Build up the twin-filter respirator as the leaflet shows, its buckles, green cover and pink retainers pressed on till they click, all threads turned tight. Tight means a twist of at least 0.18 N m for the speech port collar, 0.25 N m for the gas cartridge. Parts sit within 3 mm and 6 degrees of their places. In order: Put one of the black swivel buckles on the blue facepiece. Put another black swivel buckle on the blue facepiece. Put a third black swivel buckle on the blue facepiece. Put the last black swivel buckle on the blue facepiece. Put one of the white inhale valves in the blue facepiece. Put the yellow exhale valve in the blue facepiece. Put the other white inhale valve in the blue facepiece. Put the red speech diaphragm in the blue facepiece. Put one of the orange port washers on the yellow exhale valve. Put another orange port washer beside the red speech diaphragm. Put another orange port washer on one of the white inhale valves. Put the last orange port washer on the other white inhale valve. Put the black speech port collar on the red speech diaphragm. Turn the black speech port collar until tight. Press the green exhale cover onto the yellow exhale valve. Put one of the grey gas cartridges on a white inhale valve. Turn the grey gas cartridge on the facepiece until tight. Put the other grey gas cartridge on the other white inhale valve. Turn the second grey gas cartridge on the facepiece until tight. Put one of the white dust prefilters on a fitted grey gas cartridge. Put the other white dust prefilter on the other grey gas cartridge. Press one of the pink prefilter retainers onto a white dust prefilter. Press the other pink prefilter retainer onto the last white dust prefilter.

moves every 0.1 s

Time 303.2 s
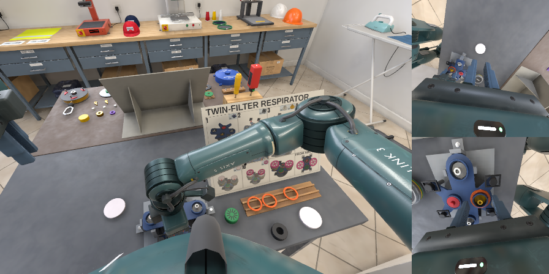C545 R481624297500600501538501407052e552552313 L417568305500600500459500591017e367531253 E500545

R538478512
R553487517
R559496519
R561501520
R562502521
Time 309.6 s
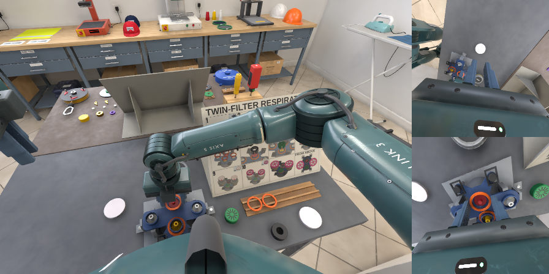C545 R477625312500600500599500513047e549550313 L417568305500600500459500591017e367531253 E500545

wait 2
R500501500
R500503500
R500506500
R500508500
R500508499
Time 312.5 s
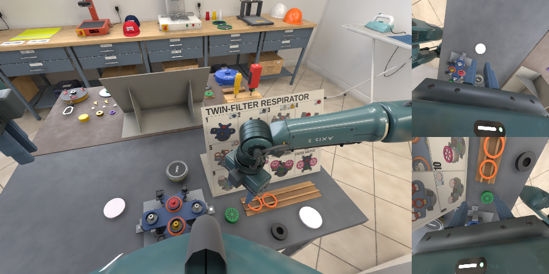C545 R528620316499600500554501416058e598543302 L417567305500600500459500591017e367531253 E500545

R540515503500527499500
R525519502499521500500
R511518502500512500500
R504513501
R500507500
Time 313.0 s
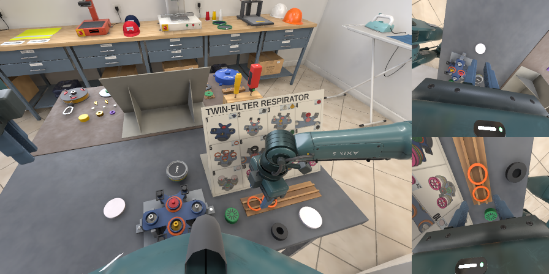C545 R540628317500600500525500403058e607547295 L417567305500600500459500591017e367531253 E500545

hold
hold
hold
hold
R499509500
R498518499
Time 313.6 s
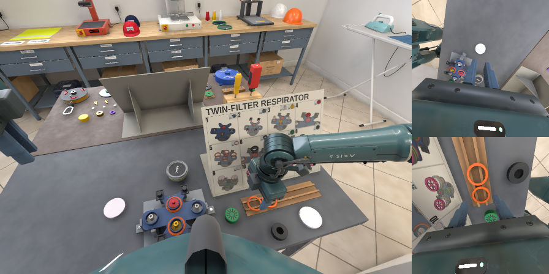C545 R540632317500600500526500403058e606548296 L417567305500600500459500591017e367531253 E500545

R499521499
R500519500
R500515500
R500511500
R500506500
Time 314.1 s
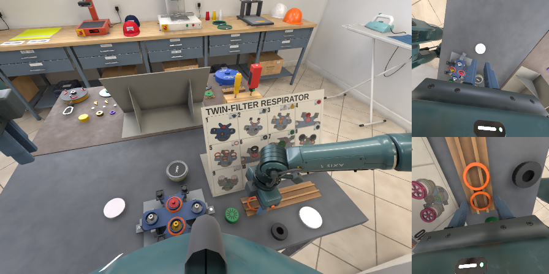C545 R540640317500600500526500403058e604553296 L417567305500600500459500591017e367531253 E500545

hold
hold
R500499500500500500487
hold
R500500500
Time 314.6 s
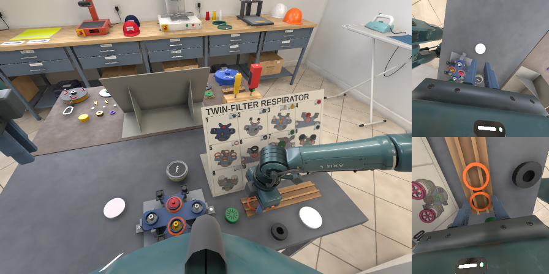C545 R540640317500600500526500403046e604553296 L417568305500600500459500591017e367531253 E500545

R500500500500500500497
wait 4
R500493500e501492501
R498484500500498500500
R491475498500492500500
R481470496500485500500
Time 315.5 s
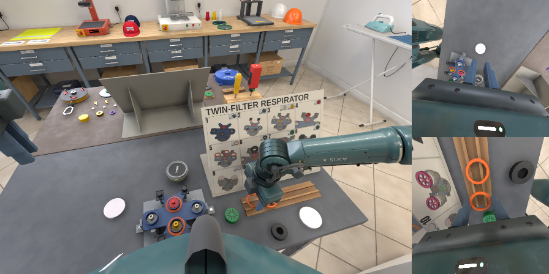C545 R537632316500600500533501406046e604550297 L417568305500600500459500591017e367531253 E500545

R467472493500480500500
R455478490499476500500
R448486489500474500500
R446490489500473500500
R445491488500473500500
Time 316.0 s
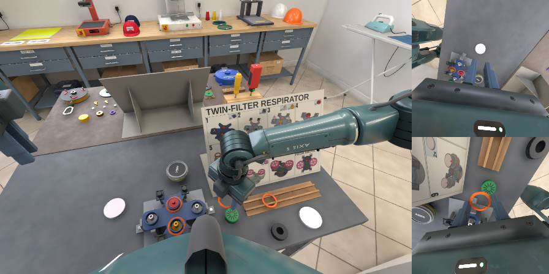C545 R512623311500600500571500430046e586546308 L417568305500600500459500591017e367531253 E500545

R445492488500473500500
R444492488500472500500e445497513
R445493489500472501500e446495509
R445492489500473501500e446498504 Le500498499
R446493488500474500500
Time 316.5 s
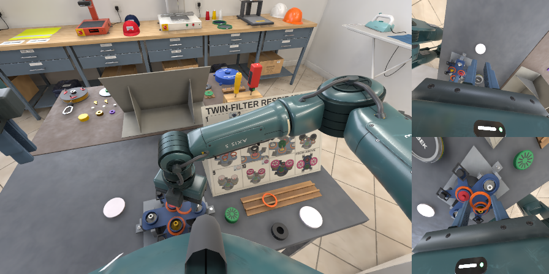C545 R483619305500600500596500473046e558546314 L417567305500600500459500591017e367531253 E500545

R447495488500474501500
R451500489500474501500
R463506493501478501500
R475512495501482501500
R489516498500490500500
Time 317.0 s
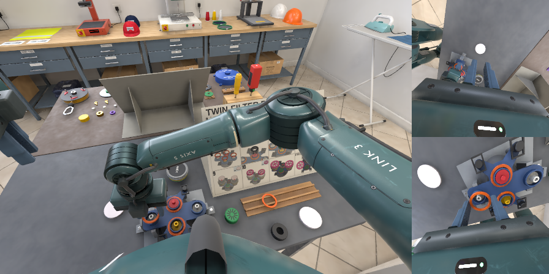C545 R463622301500600500599500512046e536548311 L417568305500600500459500591017e367530253 E500545

R497515500
R500510500
hold
hold
hold
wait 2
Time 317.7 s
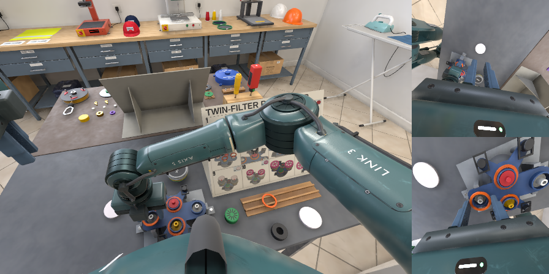C545 R463625301500600500599500513046e534551310 L417568305500600500459500591017e367530252 E500545

hold
R500502501
R500504501
R500506500
R500507500
R500507500
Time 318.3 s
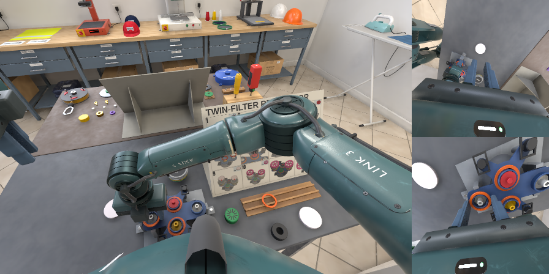C545 R463627301500600500599500513046e534552310 L417568305500600500459500591017e367530252 E500545

R500507500
hold
R500502500
hold
hold
R500500500500500500505
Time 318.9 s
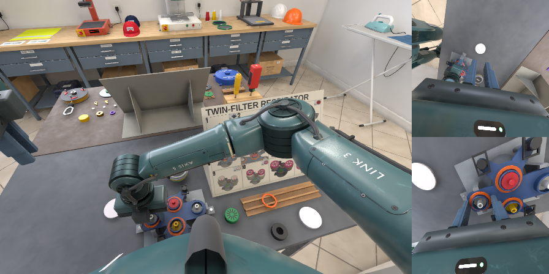C545 R463629301500600500599500513046e534553310 L417568305500600500459500591017e367530253 E500545

hold
hold
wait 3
R500488500
R503477501500502500500
R518473504500511500500
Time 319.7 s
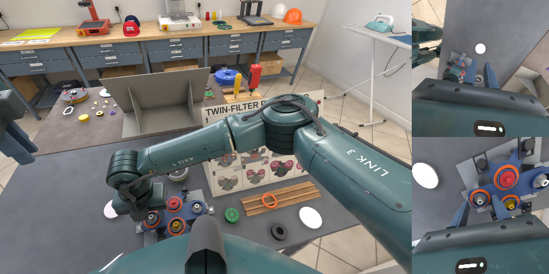C545 R463624302500600500599500512051e535550310 L417568305500600500459500591017e367530252 E500545

R536478508500521500506
R550487511500525500500
R557496512500526500500
R560501512499526500500
R560502513499525500500
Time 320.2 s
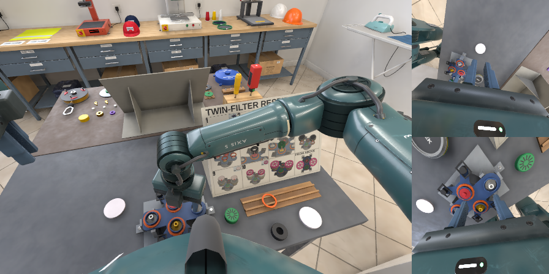C545 R488618307499600500595501469057e561545314 L417568305500600500459500591017e367530252 E500545

R561503513500526499500
R561503513500526499500
R561503513500526499500
R561503512500526499500
R560504512500525499500
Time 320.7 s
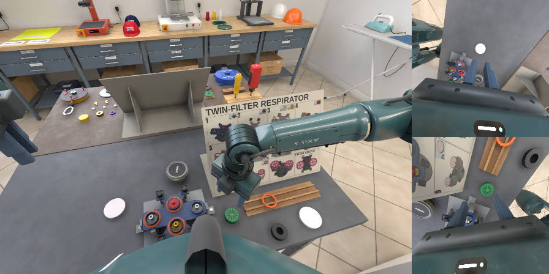C545 R520620313500600500571500429057e592544306 L417568305500600500459500591017e367530252 E500545

R560504513500525500500e549495469
R558506513499525500500
R553508511500524500500
R542514508500521499500
R527517506500517499500
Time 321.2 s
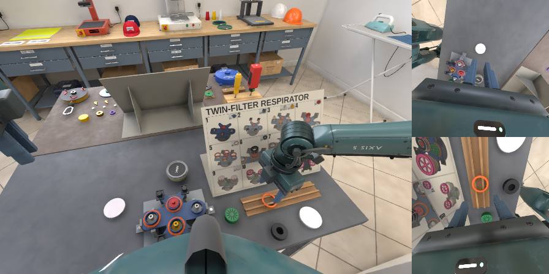C545 R549624318499600500534500406057e613543290 L417568305500600500459500591017e366530253 E500545

R513517504500510499500
R504513501
R500507500500500500500
hold
hold
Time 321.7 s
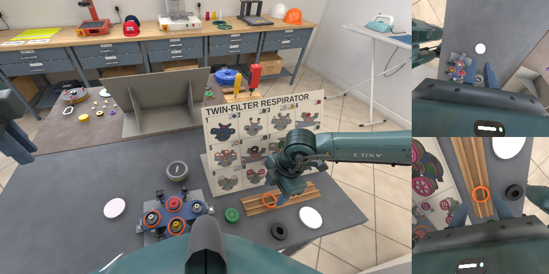C545 R552629319500600500525500403057e614546288 L417568305500600500459500591017e367530253 E500545

hold
hold
R499509500
R499518499
R500522499
R500519500
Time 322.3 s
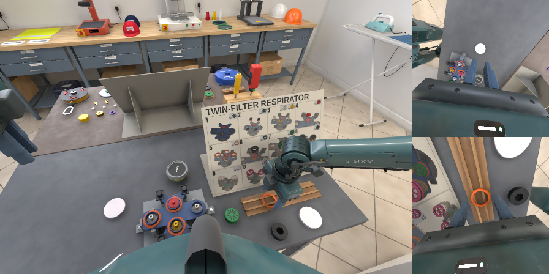C545 R552636319500600500526500403057e613549289 L417568305500600500459500591017e367530252 E500545

R500514500
R500510500
R500506500
hold
hold
R500500500500500500487
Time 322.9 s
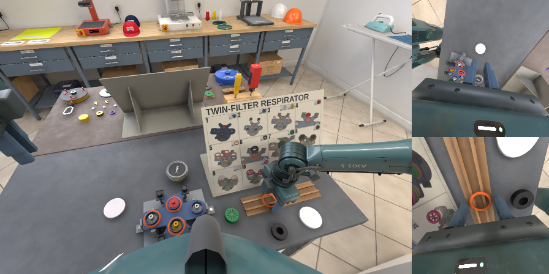C545 R552640319500600500526500403057e612551290 L417568305500600500459500591017e367530253 E500545

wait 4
R500500500500500500497
hold
hold
R499492500
R497484499
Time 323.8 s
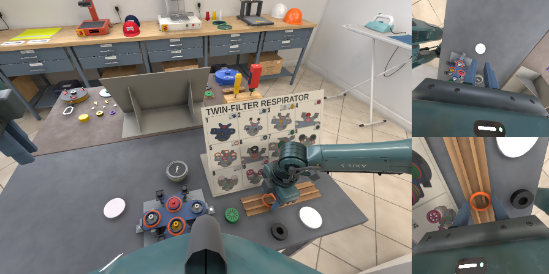C545 R552639319500600500526500403046e612551290 L417568305500600500459500591017e367530252 E500545

R487477497e496488506
R474475495
R459477493
R449481491
R444484489
